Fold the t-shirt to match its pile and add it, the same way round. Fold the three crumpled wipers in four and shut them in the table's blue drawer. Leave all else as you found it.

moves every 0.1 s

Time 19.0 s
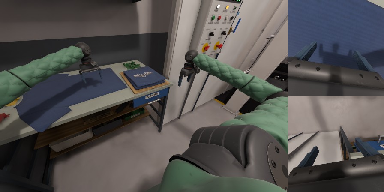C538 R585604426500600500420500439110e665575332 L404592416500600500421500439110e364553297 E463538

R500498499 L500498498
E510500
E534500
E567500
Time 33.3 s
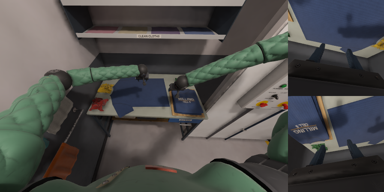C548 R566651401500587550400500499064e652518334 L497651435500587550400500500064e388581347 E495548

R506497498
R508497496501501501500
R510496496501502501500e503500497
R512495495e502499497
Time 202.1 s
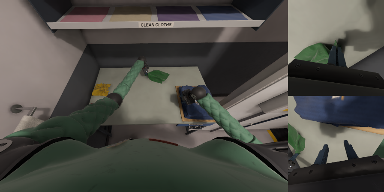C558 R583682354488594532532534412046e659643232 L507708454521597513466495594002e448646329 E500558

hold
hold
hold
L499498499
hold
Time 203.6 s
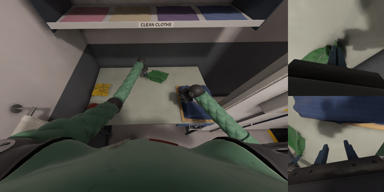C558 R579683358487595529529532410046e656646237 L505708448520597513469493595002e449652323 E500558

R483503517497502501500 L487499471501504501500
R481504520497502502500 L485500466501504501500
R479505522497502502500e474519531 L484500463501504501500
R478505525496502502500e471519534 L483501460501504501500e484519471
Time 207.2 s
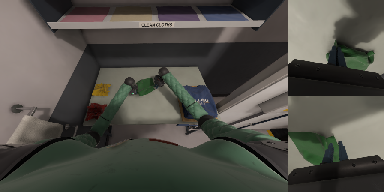C558 R531703403481598500546509412016e609661296 L481710388516598515494486599003e413676270 E500558

R486513505500490498500
R491512503500494499500e487500510
R494511502e488502505
R497510501
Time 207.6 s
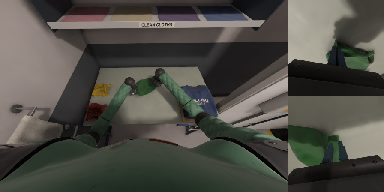C558 R527709404483598498554508416016e605661299 L481710388516598515494486599003e413676270 E500558

R498509501
R498509501
R499508500
R499507500
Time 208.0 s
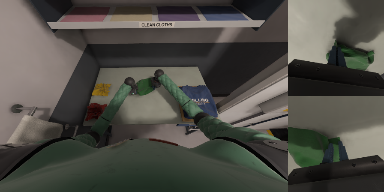C558 R526713405483598498554508416016e603661299 L481710388516598515494486599003e413676270 E500558

R499505499
R500502499
R500501499500500500507
hold
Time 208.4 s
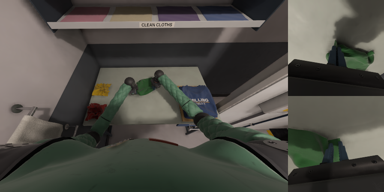C558 R526715405483598498554508416016e603662299 L481710388516598515494486599003e413676270 E500558

hold
hold
R500501498500500500508
hold
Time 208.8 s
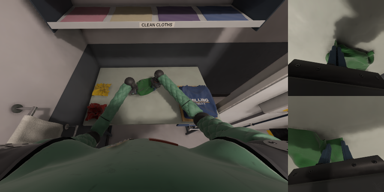C558 R526714406483598498554508416030e603661299 L481710388516598515494486599003e413676270 E500558

R500501498500500500508
hold
R501501498500500500508
hold
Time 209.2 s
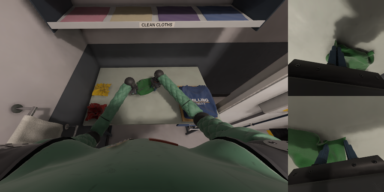C558 R526714406483599498554508417045e603661299 L481710388516598515494486599003e413676270 E500558

R500501498
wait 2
R501502498498500499500
R501502498497500498500
R500503498496501497500
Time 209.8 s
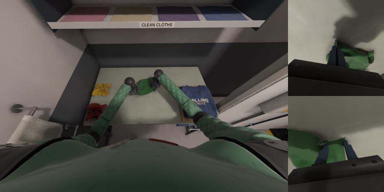C558 R526715406485599495555504416044e603661301 L481710388516598515494486599003e413676270 E500558

R500503498496501497500
R500503498497500498500
hold
hold
hold
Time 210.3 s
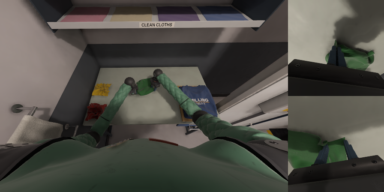C558 R526715406487599493554501416045e601660303 L481710388516598515494486599003e413676270 E500558

R500503499499500500495
R499503501499500500490
R498503502
R498503502499500500490
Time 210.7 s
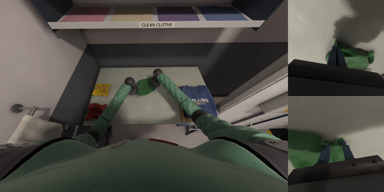C558 R525715407486599492554501416030e600660304 L481710389516598515494486599003e413676270 E500558

R498503501
R498503501499500499494
R498503501
R498503501499500500496
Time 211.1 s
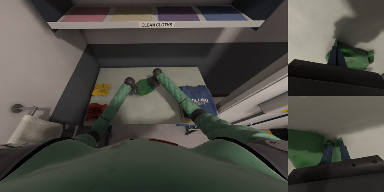C558 R525715408487599492554500416019e599660305 L481710389516598515494486599003e413676270 E500558

R498503502500500500500
R498503501500500500495
R497503502
R498503502499500500494
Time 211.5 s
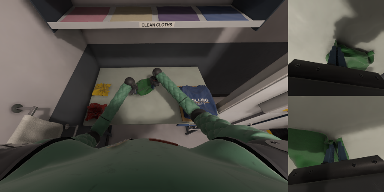C558 R524715409486599492554501416004e598660306 L481710389516598515494486599003e413676270 E500558

R497503502500500500494
R498503501
hold
hold
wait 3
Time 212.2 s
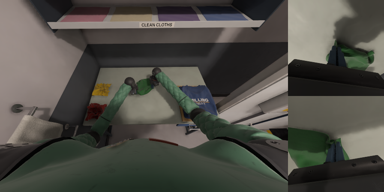C558 R523715410487599492554500416003e598659307 L481710389516598515494486599003e413676270 E500558

Le509502501
Le521505495
L500499499e531508491
Le534508491
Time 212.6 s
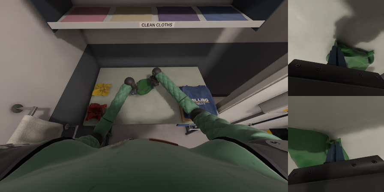C558 R524715410487599492554500416003e598659307 L481710389517597515494486599003e420678267 E500558

Le535507492
Le536505492
Le529503495
hold
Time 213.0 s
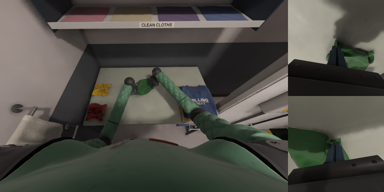C558 R523715410487599492554501416003e597659307 L481710389517597515494486599003e433681263 E500558

hold
hold
hold
R500498497501501501500 L499496499501499500500
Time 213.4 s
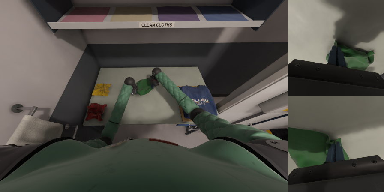C558 R523715410487599492554501416003e597659307 L481710389516598515494486599003e434681262 E500558

R502493495503503502500 L500492498502498500500
R503485493505505503500 L501487497503498500500
R504477491506505503500 L501483496504498501500
R505473489507505504500 L500481496504497501500
